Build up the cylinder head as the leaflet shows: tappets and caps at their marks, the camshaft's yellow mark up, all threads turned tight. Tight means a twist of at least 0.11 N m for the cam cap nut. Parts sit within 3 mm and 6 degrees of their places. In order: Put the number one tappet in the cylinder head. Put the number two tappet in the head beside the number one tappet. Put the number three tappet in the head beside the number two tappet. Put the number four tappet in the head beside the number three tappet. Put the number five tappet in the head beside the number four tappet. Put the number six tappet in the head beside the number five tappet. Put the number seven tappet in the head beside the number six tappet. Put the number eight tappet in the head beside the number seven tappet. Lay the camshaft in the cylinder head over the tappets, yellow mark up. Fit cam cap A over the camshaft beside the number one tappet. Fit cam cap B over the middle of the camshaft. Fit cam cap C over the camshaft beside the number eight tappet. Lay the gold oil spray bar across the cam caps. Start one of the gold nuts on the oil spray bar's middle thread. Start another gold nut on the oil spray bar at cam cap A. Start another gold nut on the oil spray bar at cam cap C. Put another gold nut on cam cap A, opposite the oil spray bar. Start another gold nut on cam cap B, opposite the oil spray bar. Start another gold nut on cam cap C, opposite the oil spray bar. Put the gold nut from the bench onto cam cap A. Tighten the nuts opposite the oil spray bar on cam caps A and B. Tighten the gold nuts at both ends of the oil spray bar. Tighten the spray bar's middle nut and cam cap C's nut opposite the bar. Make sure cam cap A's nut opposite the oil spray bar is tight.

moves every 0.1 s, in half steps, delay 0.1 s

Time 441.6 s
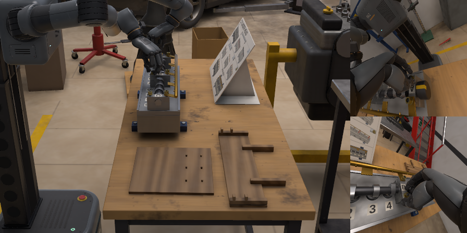C527 R481670690507600496581492442023t518526624i525566625m506565625r487540567e436595623 L481669742494600496591507541016t517470623i525433625m506442622r487458561e436609797

R498500500500462500500 L499500504500438500500t500501501i500501500m500492502r500501504e467486548
R500500500500450500500t499501500 L497500505500406500500i500502500m500497501r500501504
R498498500502442500500e467494448 L495500503500392500500
R496498499502442500500 L494498501500390500500
R497498496502444500500 L494498501500392498500e419462564
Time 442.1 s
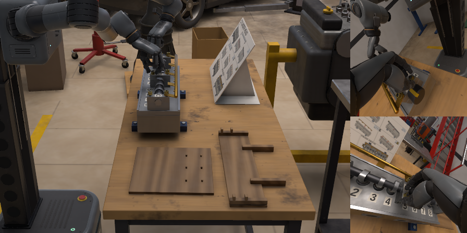C527 R481670690508600499598492485020t517528624i525565625m506565625r487540567e429594611 L481670743498600494532506595020t517471624i525435625m506434625r487459567e422604814

R499500496500448500500 L496500499500398498500
R500502498500456500500 L498500498500414498500
R502500500502464500500 L498500498498428498500
R502500500502470500500e480494482 L500500498498440498500
R500500498500474500500 L500498498498450500500
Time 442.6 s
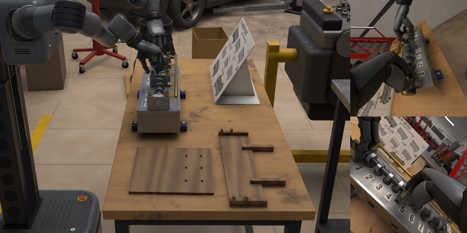C527 R481670690508600502597492524020t517528624i525565625m506565625r487540567e422594603 L481670742503600494457507590020t517471624i525435625m506434625r487459567e406596823

R500500498500478500500 L498500498500456500500
R500500500500480500500 L498500498500458500500
R502500498500478500500 L498500498500458500500
R502500498502476500500 L500502498500454498500
R500502500502474500500 L500504498500448498500
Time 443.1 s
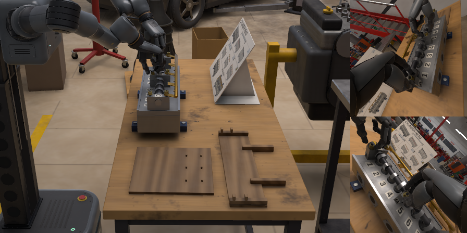C527 R481670690508600503589492545020t517528624i525565625m506565625r487540567e418594600 L480670742505600496425507565020t517471624i525435625m506434625r487459567e403597825

R500504500500472500500 L502502498500446498500
R500502500500482500500 L502500498500464498500e508504498
L502498500498486498500
hold
R500498500500500500500 L500500500500500500500
